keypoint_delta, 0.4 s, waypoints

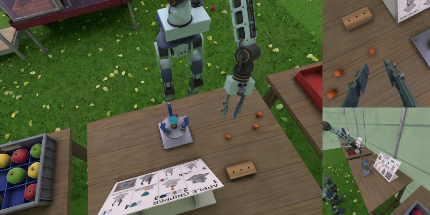R 231 745 373, -10 91 -40, -99 -10 1, 42. Base. Camera 1725, -10 86 50, 99 12 0

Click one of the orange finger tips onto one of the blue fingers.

R602503463530513566523523539 B500500500
